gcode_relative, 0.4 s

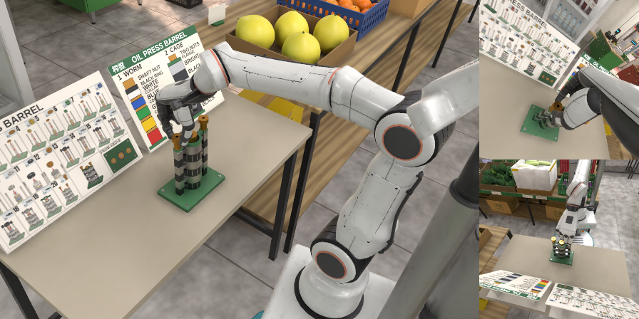R 550 -116 233, 0 1 -100, 94 -33 -1, 10, tips 20 43 176, 23 88 178, 9 62 96, -14 58 85, -30 57 77. Base. Camera 73 635 959, 27 -69 -67, -91 -41 6

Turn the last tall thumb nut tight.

G91 G1 X-0.1 Y-0.8 Z0.1 A-0.2 B-0.1 C-25.1 S0.0
M100 (middle) 0.1 0.6 -3.9
M100 (ring) -0.5 0.4 -2.6
M100 (little) -0.6 1.2 -3.1
